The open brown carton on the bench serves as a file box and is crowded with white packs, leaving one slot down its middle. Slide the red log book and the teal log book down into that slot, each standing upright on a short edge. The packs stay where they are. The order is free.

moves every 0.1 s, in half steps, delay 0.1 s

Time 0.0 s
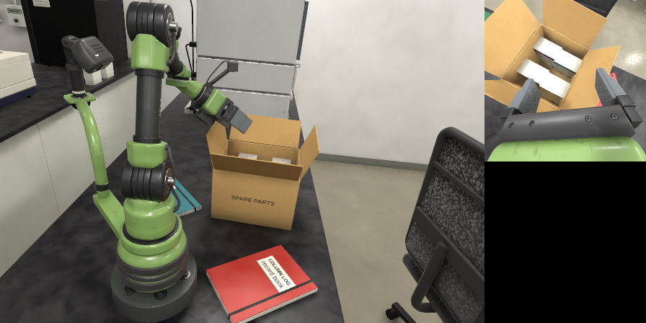C528 R505573436577562518541475412094

hold
R511500493506498501500
R530500480513496506500
R554498463524496511500
R572496448534494516500
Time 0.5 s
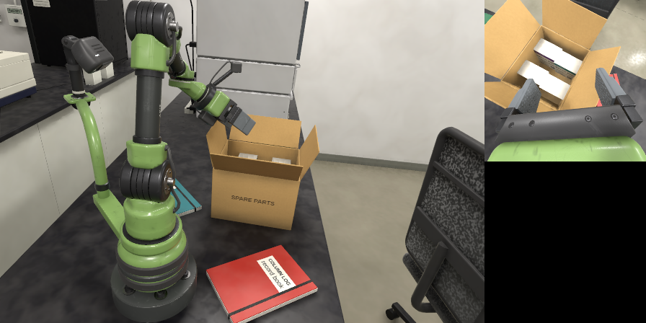C528 R509573434575562523543481412094

R580498435539494523500
R581500423542496527500
R563504427534498528500
R541506442521500524500
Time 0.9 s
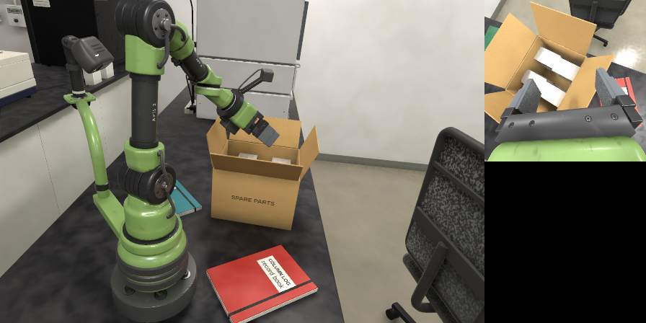C528 R521573425566565538546504411094

R521508459512502517500
R512510468506504513500
R509508475505504511500
R511504478507502509500
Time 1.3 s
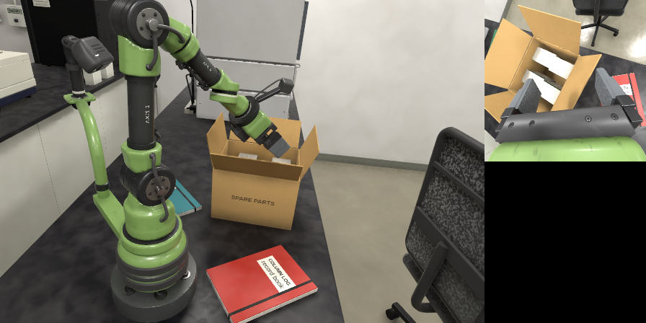C528 R525575417559569542544516412094

R511502478507502509500
R509506477505502511500
R507508475504502514500
R506510469504504518500
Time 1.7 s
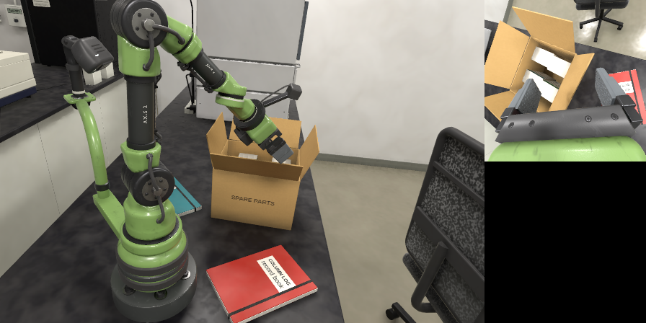C528 R526575414556570545542522412094

R506522435504510534500
R501542397503516554500
R492570374495522573500
R482596373487526586500
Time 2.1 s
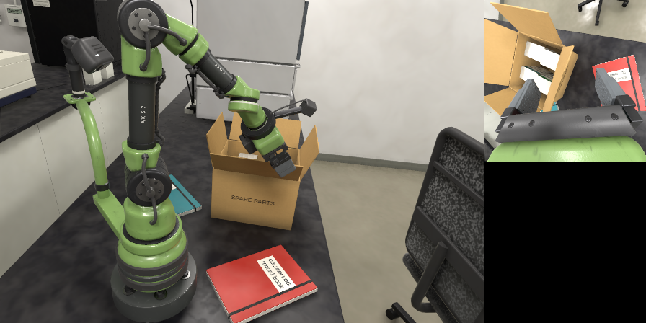C528 R527581401540581543529533410094

R476622392477524592500
R475642412469520593500
R475654431465516589500
R475660443462514583500
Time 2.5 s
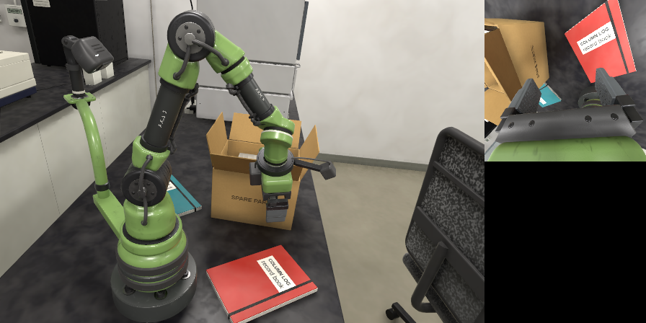C528 R524602385498596528502528404094

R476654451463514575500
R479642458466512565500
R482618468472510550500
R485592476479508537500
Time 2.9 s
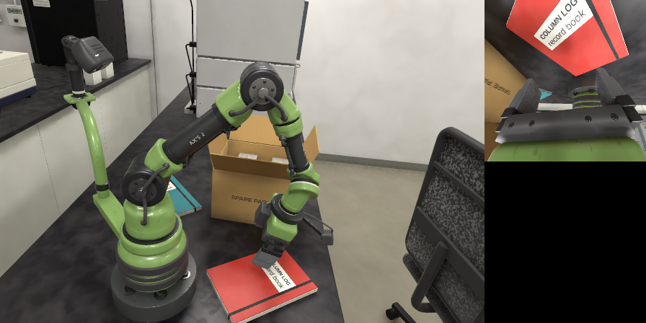C528 R520625378462592512488508401094

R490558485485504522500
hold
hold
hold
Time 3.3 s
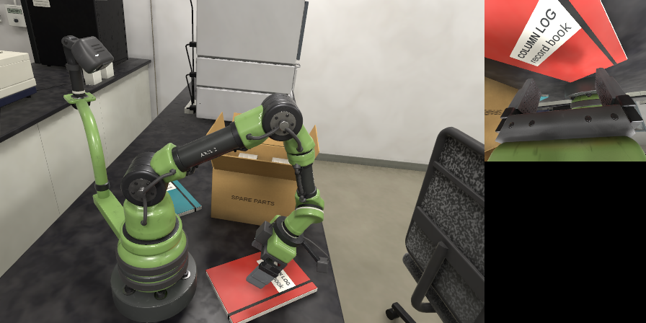C528 R519632376453588506486500401094

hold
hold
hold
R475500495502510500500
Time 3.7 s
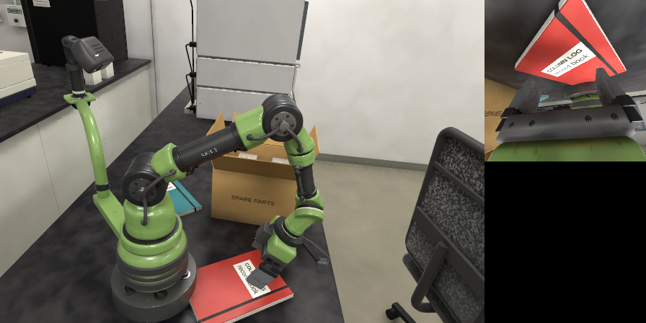C528 R519632376454588506486500401094

R448500488502522500500
R425500481500532500500
R417502480500536500500
R436514486498526500500
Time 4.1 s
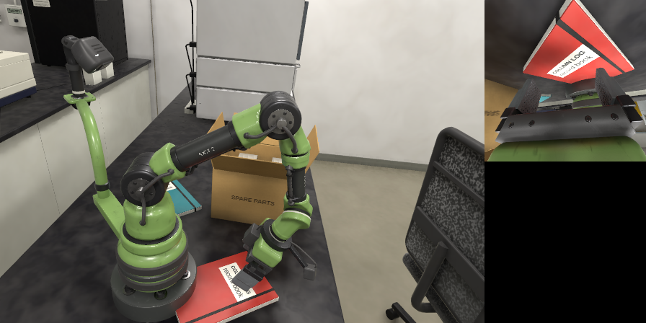C528 R509632373455588514472501404094

R463526491
R485538496
R496540499500502502500
R498534500
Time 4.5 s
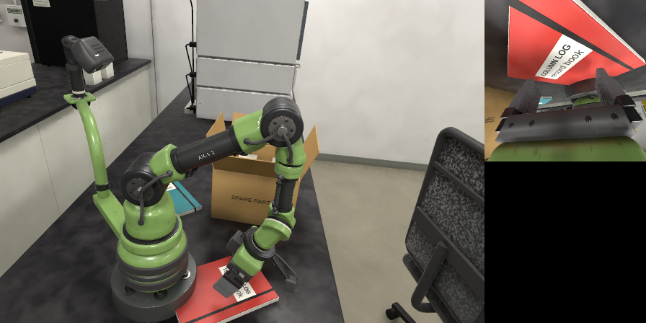C528 R504637372456588516466500406094

R502526500500502500500
R519516504500506500500
R537508507500512498500
R561510516500522498500
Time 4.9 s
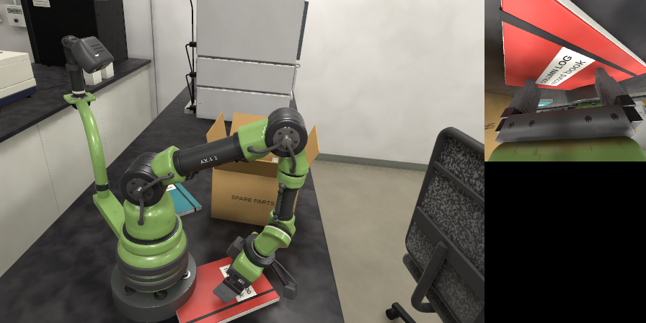C528 R506640373456588517464500407094

R572510527500530498500
R555508551500534498500
R527508573500538500500
R497508589500538500500
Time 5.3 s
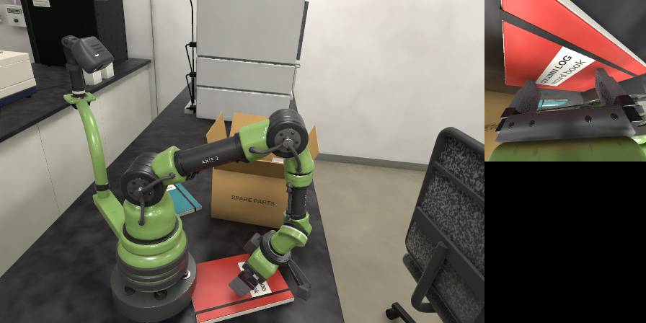C528 R515640379460588524449500414094

R480508593500536500500
R471508588500534500500
R470508584500532500500
R474508580502530502500
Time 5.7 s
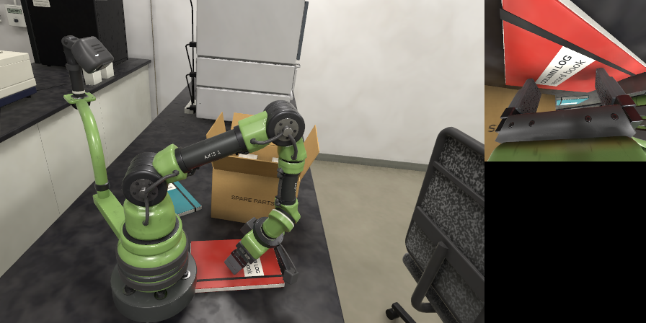C528 R512640393466589531433500426094

R478508579502530502500
R482508577502528502500
R483508575502528502500
R486508566502524502500
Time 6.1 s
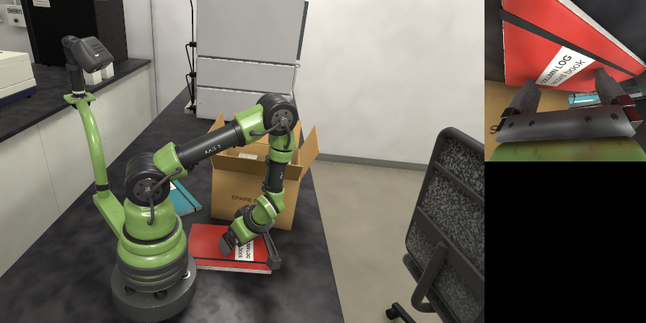C528 R509640405471589536422500437094

R491508558502520502500
R495506539
R497504523
R498498512
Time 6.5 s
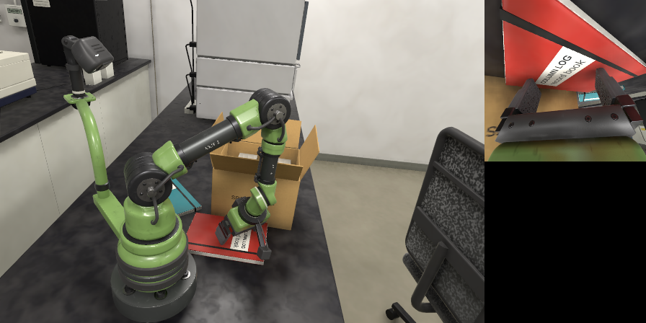C528 R508640412474589538417500444094

R499490508
R499476504
R500464500500500500500
R500470500
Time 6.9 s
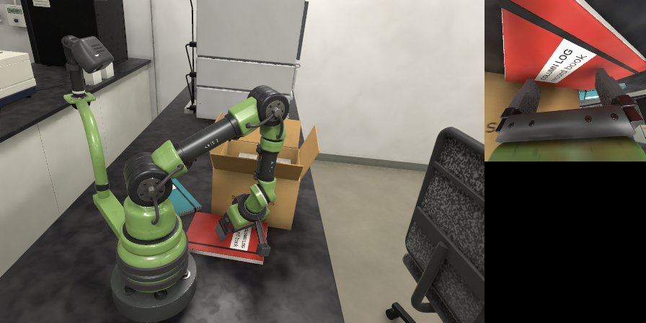C528 R507637413474588539417500444094

hold
hold
hold
hold
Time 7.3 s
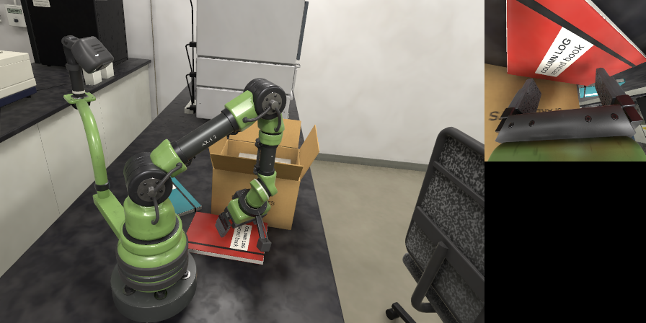C528 R507635413474588539417500444094

R504498481504486499460
R507498459506468499460
R511498430508446499460
R514498405508430499465
R518496387506416499500
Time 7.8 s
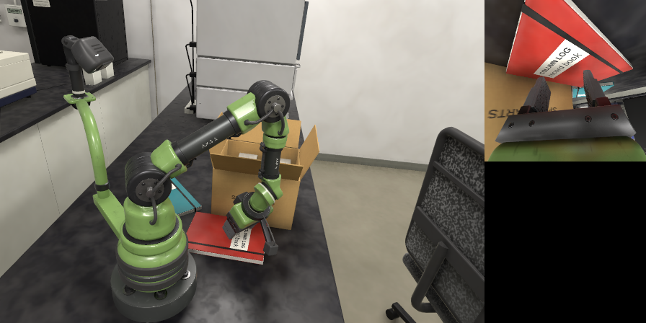C528 R509634406467587536429502429041

R521498376502410500500
R519510381496416501500
R517526397494428501500
R512542434494452501500
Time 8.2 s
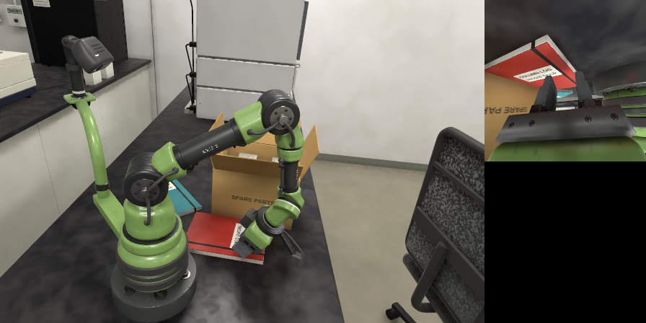C528 R512635387454587519469504405034

R508550471496472501500
R503540494496488501500
hold
hold
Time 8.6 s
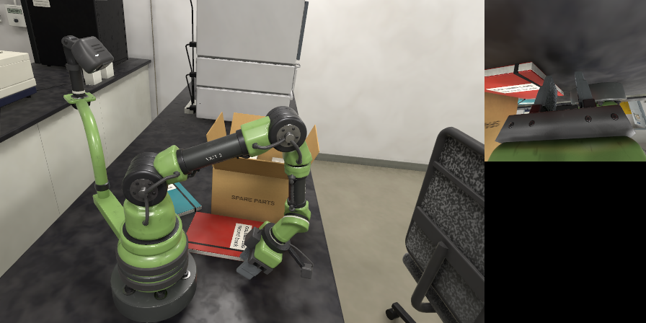C528 R513641382451587509485502401034

hold
hold
R501500504
R501500510
R504500512
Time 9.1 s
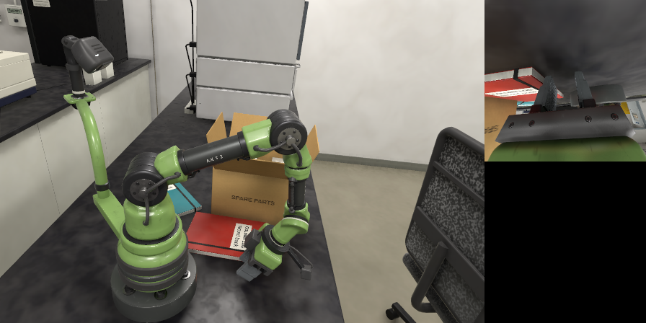C528 R513642382451587509485501401034

R504500514
R501498510
R501494506
R501490504
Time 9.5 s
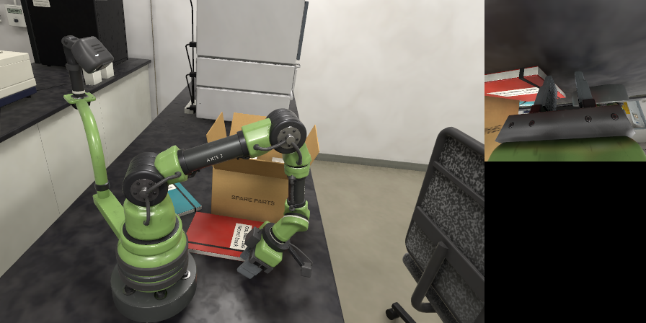C528 R514642384451587509485501401033

R500486502
R500482502502500500500
R500478502504500499500
R500474502
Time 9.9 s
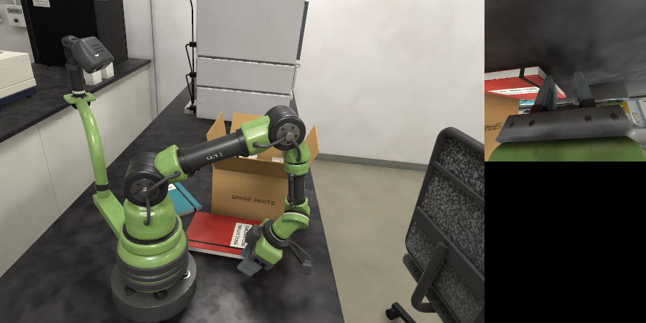C528 R514640384451587509485501401033

R500472502504500501500
R502470504506500501500
R503470506506500503500
R503470506508500503500
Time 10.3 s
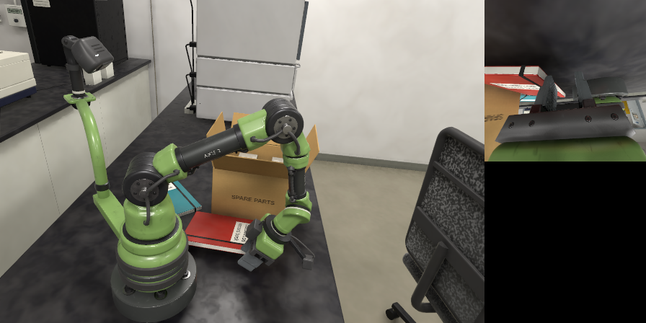C528 R514635384451586511484504401033

R503472506510500503500
R503470508514500502500
R501470510516500502500
R504470512518500502500
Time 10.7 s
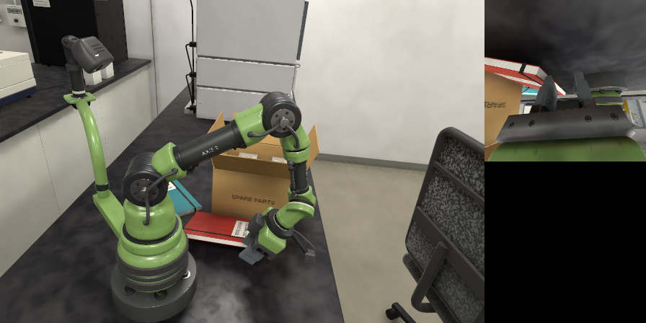C528 R514631385449585516485509402033

R504472512518498502500
R504474514520498501500
R504474514522498501500
R502476516524500501500
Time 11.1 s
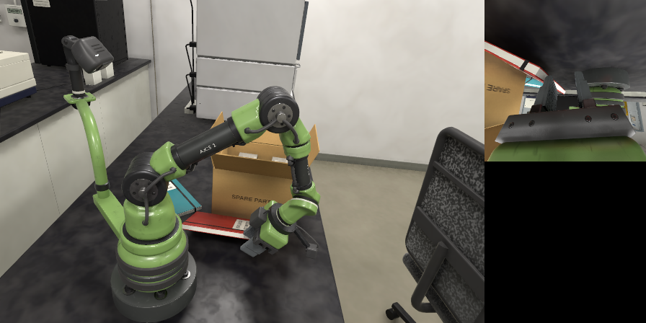C528 R514626387448582524485519403033

R502478516524500501500
R502478518524500501500
R505478520524498501500
R505480522526498501500
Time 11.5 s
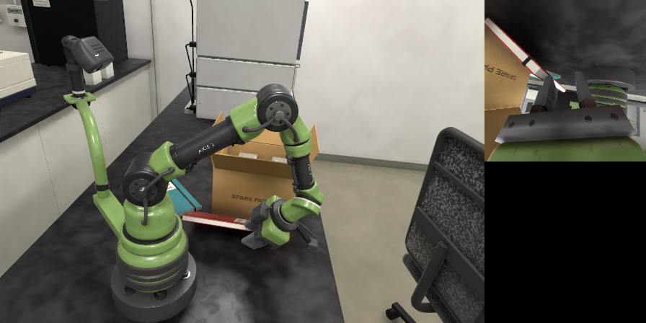C528 R515622390447578535485532406033

R505482524526498501500
R505484524526498501500
R503484526526498501500
R503486526526498499500
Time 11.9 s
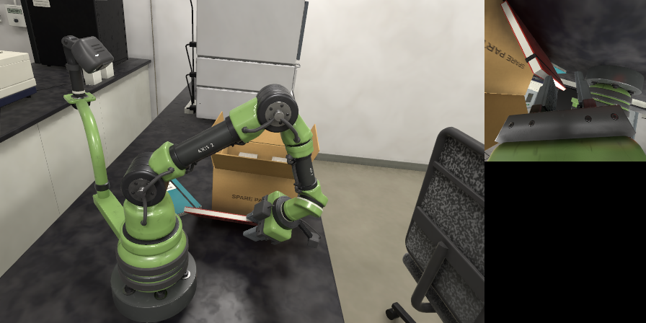C528 R515619393446572545486545412033

R503488526526498499500
R505490524528498498500
R505492524530498498500
R503494524530498498500
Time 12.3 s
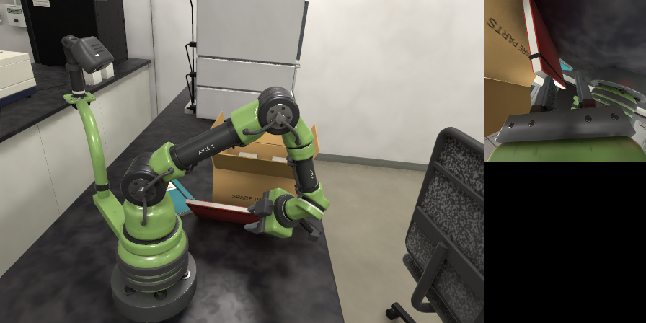C528 R516617397446564554488558419033

R503496522530498498500
R503500520530500498500
R502502518530500496500
R502504516530500496500
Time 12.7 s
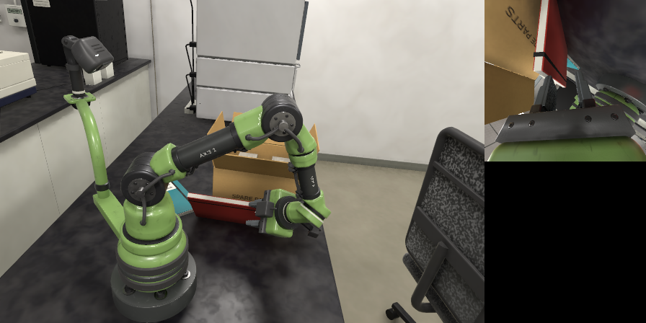C528 R517616400446555564489571431034

R502504514528500496500
R501502508524500497500
R501500504520502497500
R500496500514502498500
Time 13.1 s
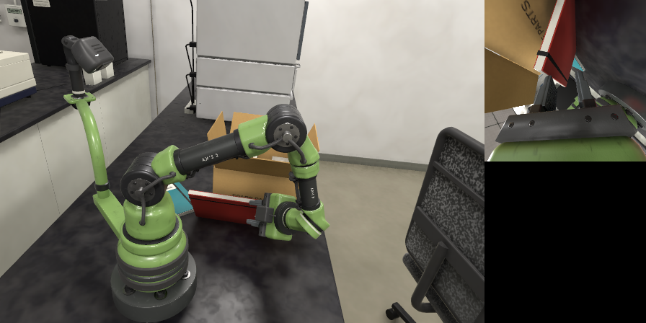C528 R517616402447545572491582443034

R499494496510500499500
R498494496
hold
hold
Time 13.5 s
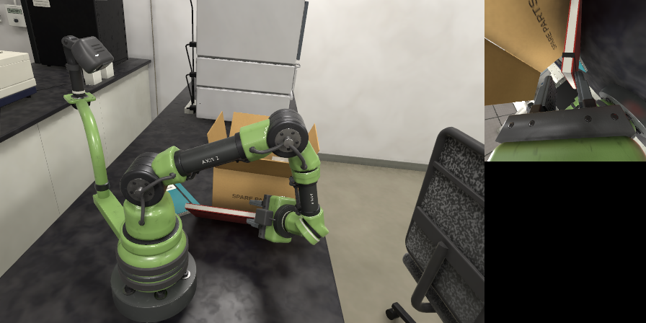C528 R517615402448541575492585447034

hold
R503506508492496503500
R506512513485490508500
R507518521477484513500
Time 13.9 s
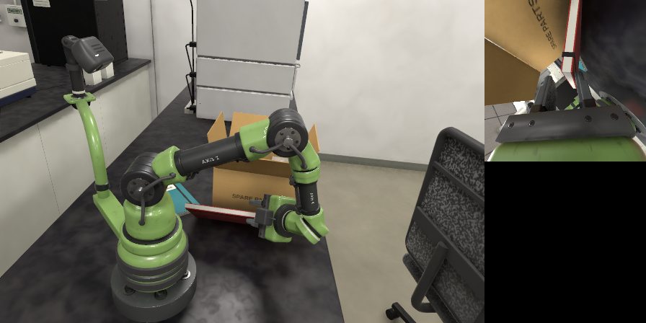C528 R517616402446543572492583445034

R507520523472482518500
R507520523468482520500
R505520524468482520500
R505518522470484518500
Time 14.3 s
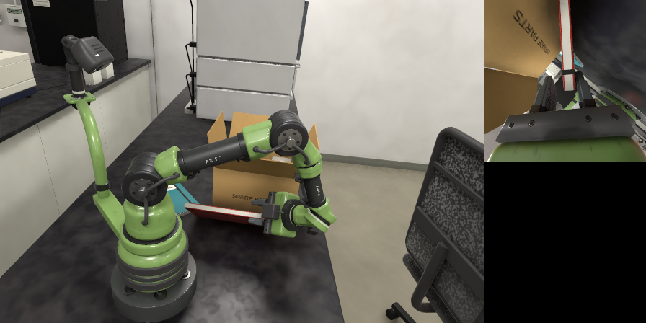C528 R518619406434547559490572431034

R504516518474486515500
R504512512483490512500
hold
R501502504496498502500
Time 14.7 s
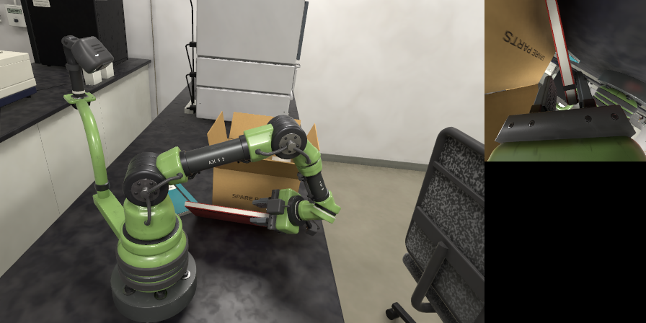C528 R519621408427548548490562423034

R500500502
hold
hold
R500500500500500500466
hold
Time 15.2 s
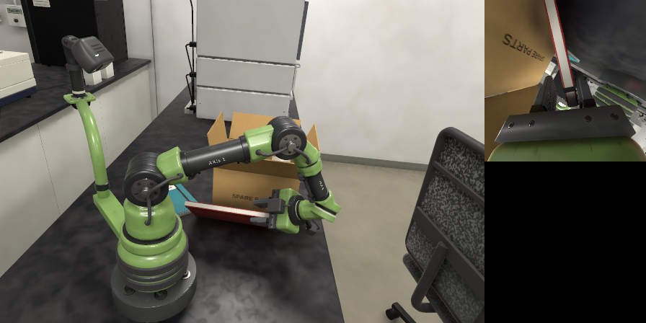C528 R519621408427548548490562422034

hold
hold
hold
hold
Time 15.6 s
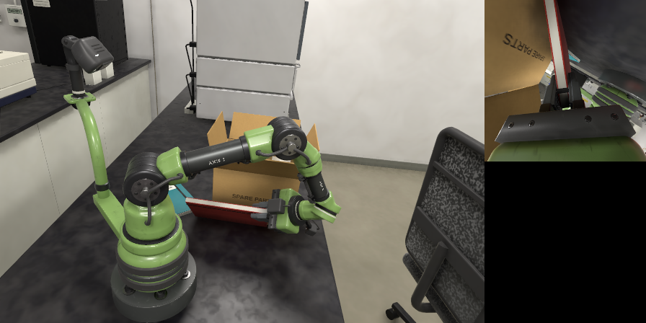C528 R519621408427548549489562423014

R499480490492500499500
R499456480484500498500
R507426463476500489500
R515404448475500479500
R526388438479498458500
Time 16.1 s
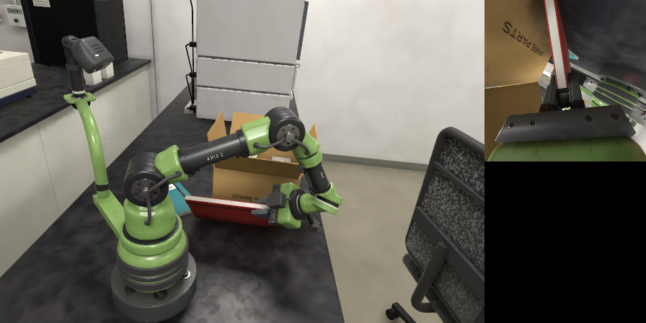C528 R519613405429555544492555417014

R534378437484494441500
R542380446487488429500
R545384458488484421500
R547390470485482417500
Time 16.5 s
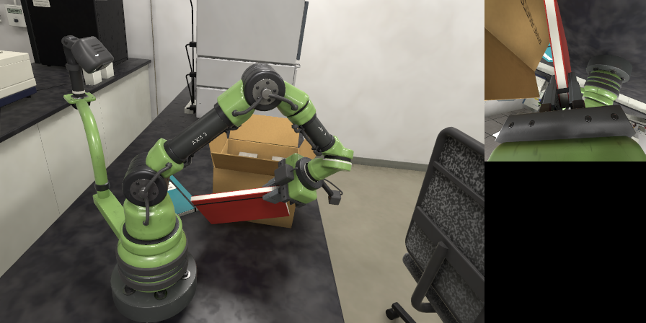C528 R525595395450580535512546412014

R548392478483480415500
R547390486485480413500
R543388492487478413500
R539384505491474414500
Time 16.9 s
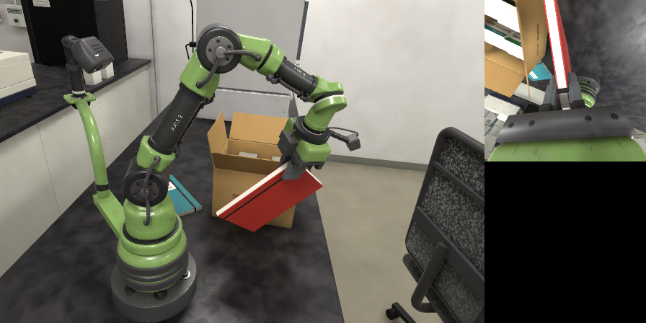C528 R532579392485596524536528411014

R532380516493470416500
R524374531498464418500
R516372546502460419500
R506370562508454422500
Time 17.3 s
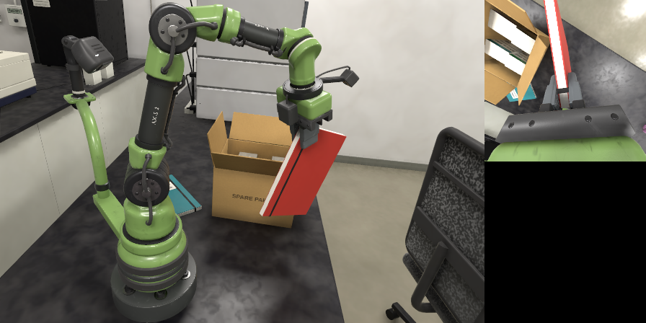C528 R538560394528594521558501418014

R495372575513452426500
R478390598518446437500
R463418618520442455500
R452472631520440481500
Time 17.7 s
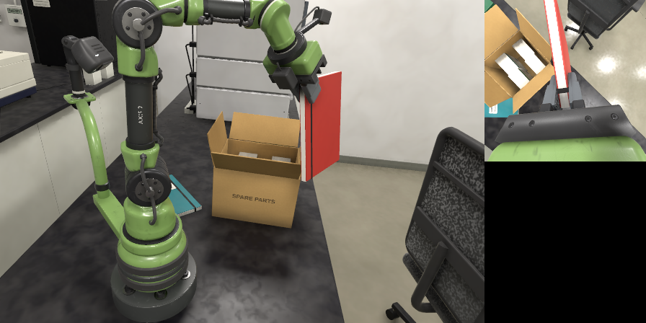C528 R537539407557571541575476438014

R447522634513442506500
R447568624503446524500
R452594611496452535500
R459602592490460536500
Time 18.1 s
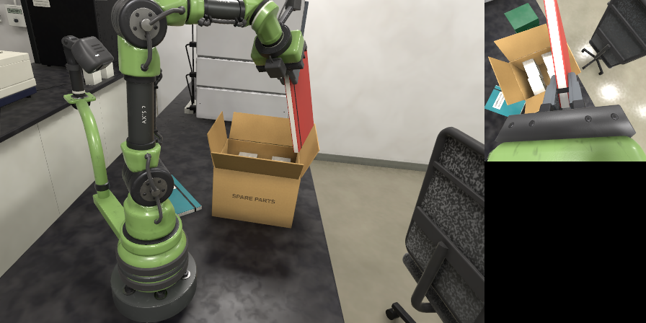C528 R529542428539569561591481463014

R467598577490468534500
R475582558489476528500
R482566545493482521500
R487542528494488513500
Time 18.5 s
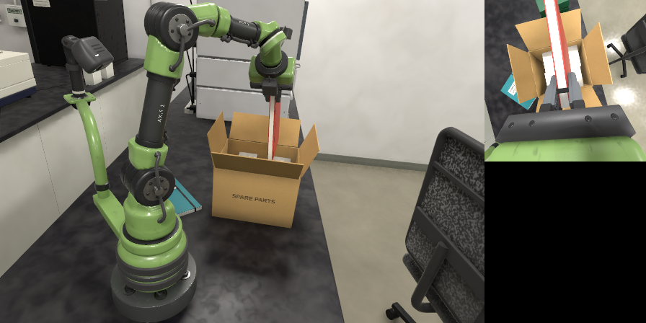C528 R524556440515577562598496481014

hold
R497508504
hold
hold
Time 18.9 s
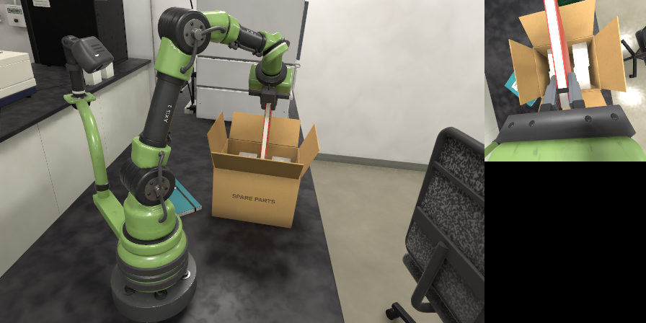C528 R523560443510579560599499485014

R500500500502500500500
hold
hold
hold
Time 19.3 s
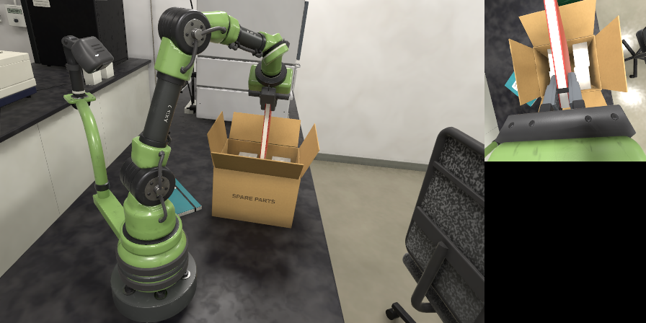C528 R523561443510579560599499485014

R500506500
R500516500
R500526502
R500534502
